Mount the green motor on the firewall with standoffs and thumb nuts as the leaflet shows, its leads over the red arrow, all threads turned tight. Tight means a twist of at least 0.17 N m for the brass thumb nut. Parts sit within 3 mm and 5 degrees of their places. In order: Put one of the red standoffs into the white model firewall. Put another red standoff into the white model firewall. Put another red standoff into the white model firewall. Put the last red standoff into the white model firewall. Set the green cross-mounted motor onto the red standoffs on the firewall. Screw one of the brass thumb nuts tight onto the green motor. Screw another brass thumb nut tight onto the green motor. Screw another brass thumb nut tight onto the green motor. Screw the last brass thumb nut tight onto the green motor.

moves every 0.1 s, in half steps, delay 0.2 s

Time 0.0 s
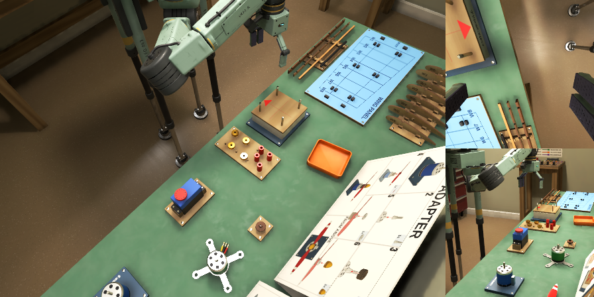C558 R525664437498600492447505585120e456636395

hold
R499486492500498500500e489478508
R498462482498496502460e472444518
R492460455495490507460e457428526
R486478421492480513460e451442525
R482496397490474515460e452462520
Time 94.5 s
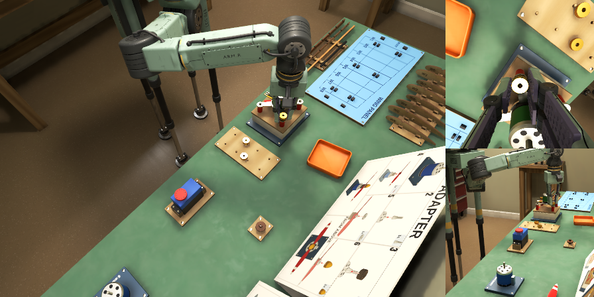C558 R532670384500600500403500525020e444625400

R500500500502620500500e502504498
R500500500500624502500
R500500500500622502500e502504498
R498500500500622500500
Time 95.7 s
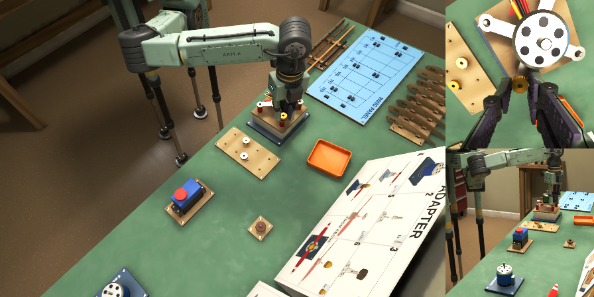C558 R532670384500600500597500523020e444623400

R500500500500622500500e498500500
R500500500500622500500e500502498
R500500500500622500500
R500500500500614500500
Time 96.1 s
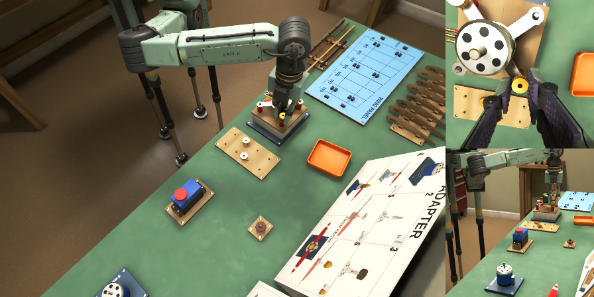C558 R532670384500600500580500440020e444623401

R500500500500574500500
R500500500500528500500
hold
hold
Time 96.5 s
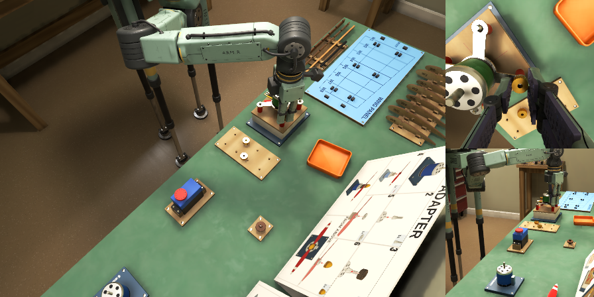C558 R532670384500600500518500402020e444620402

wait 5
R500502500500498500510
R500504500500488500504e498498502
R500504500500448500500
R500500500500404500500
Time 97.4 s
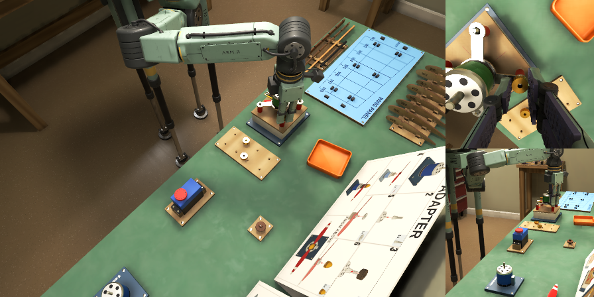C558 R532670384500600500516500401021e444620402

R500500500500384500500e504536483
R500500500500380500500
R500500500500378500500e504532487
R500502500500378500500
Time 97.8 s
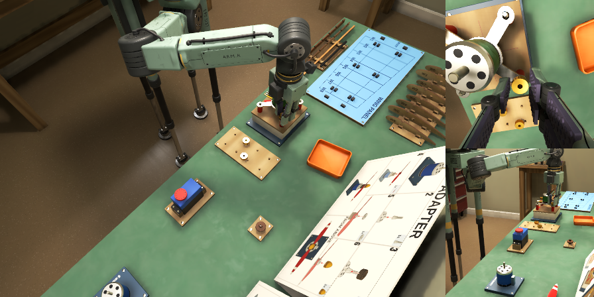C558 R532670384500600500567500426025e444625399

R500500500500380500500e507530489
R500500500500378500500e503512496
R500500498498378500500e500496502
R500500498498376500500e502502500
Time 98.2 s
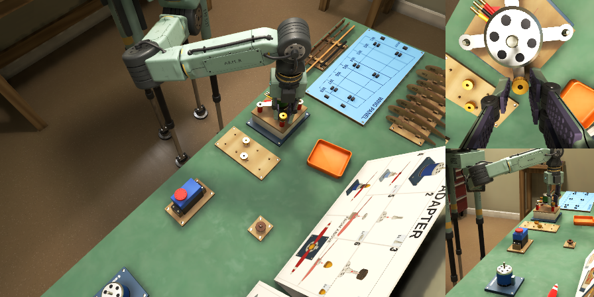C558 R532670384500600500600500505025e445632397

R500500500500376500500e500494502
R500500500500378500500e502498500
R500500500500378500500e500500500
R502502500500376500500e500498500
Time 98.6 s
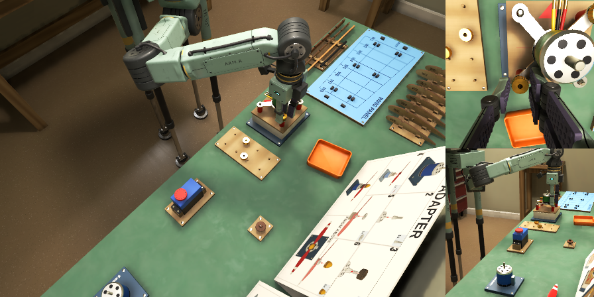C558 R532670384500600500568500573025e446632397

R500500500500378500500e502506498
R500500500500378500500e498496502
R500500500500378500500e500496502
R500498500498378500500e500500500
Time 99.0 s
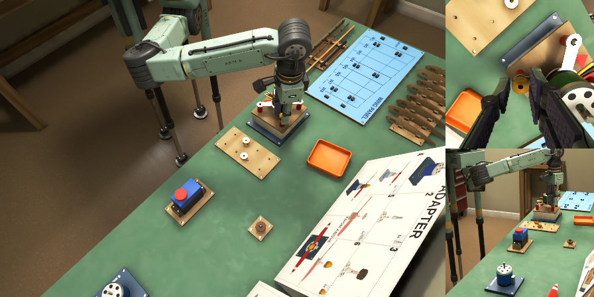C558 R532670384500600500476500597025e446632397

R500500502500380500500e498498500
R500502502500380500500e500504498
R500500500500378500500e498494502
R500500500500380500500e498496502
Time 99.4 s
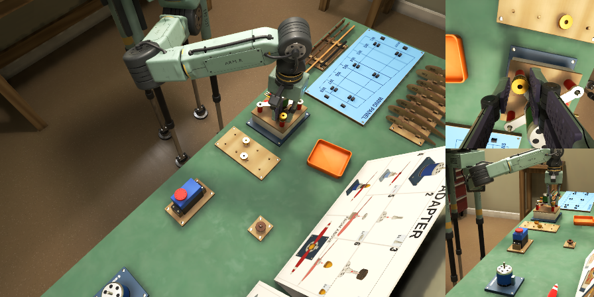C558 R532670384500600500410500543025e446632397

R500500500500378500500e500506498
R500500502500376500500e498500500
R500500500500378500500e500502500
R500500500500386500490
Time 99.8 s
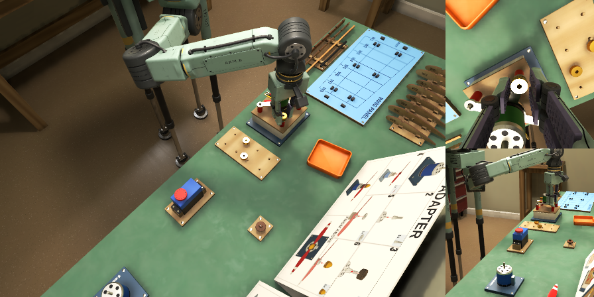C558 R532670384500600500410500457025e446632397

R500500500500428500500e503518494
R500500500500482500500
R500500500500546500500e495484505
R500500500500596500500
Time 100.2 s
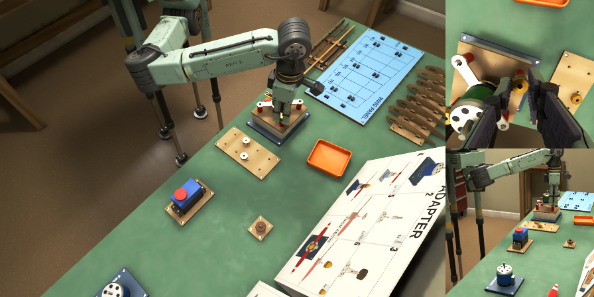C558 R532670384500600500462500407021e446634396

R500500500500618500500e493470511
R500500500500622500500e494466513
R500500500500624500500e494462515
R500500500500622500500
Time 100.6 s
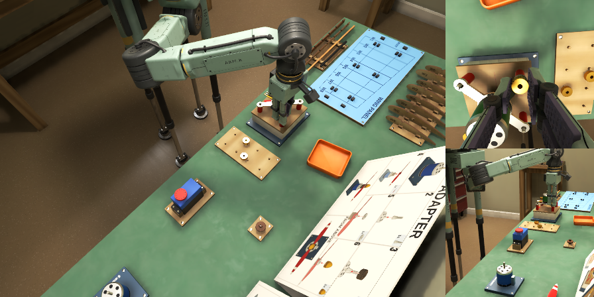C558 R532670384500600500420500440021e445630397

R500500500500620500500
R500500500500622500500e499488506
R498498500500624500500
R498498500500622500500e500500500
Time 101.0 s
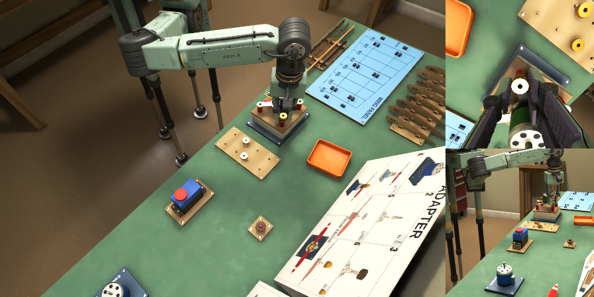C558 R532670384500600500403500524020e444624400

R498498500500620500500
R498498500502624500500e501506496
R498498500502622500500
R500498500502620500500e502506498
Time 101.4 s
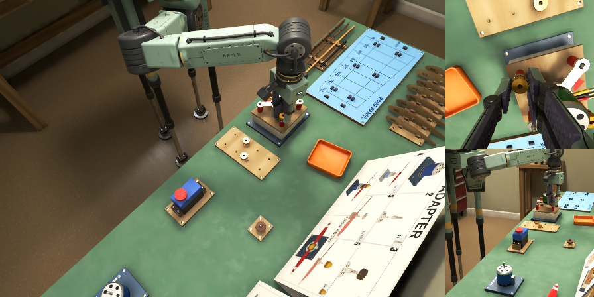C558 R532670384500600500457500591020e444623401

R500498500500624502500
R500498500500622502500e502504498
R500498502500620500500
R500498502500620498500e498506498
